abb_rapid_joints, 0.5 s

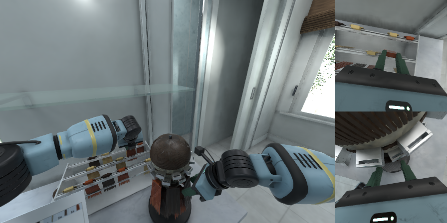R joints 121 50 -98 124 70 -52 33, 501 -111 194, 39 45 -80, 75 -66 0, 52. L joints 123 17 -100 66 65 -74 -104, 728 155 213, 52 20 -83, 37 -93 0, 27. Torso joints 392. Base. Camera 213 -7 597, 94 -7 -34, -7 -100 0
T_ROB_R: MoveAbsJ [121.4,50.1,-98.2,123.7,70.0,-51.6,32.5], vmax, fine, tool0;
T_ROB_R: g_MoveTo 51.5;
T_ROB_L: MoveAbsJ [123.3,16.9,-99.5,65.6,65.3,-74.3,-104.4], vmax, fine, tool0;
T_ROB_L: g_MoveTo 26.8;
Set_torso [392.3];
Set_base [0.0,0.0,0.0];

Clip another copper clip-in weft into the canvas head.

T_ROB_R: MoveAbsJ [121.7,52.3,-98.0,125.7,70.4,-51.9,32.1], vmax, fine, tool0;
T_ROB_L: MoveAbsJ [132.7,33.1,-100.0,97.1,58.6,-72.7,-103.0], vmax, fine, tool0;
T_ROB_L: g_MoveTo 14.8;
Set_base [0.0,0.1,0.0];
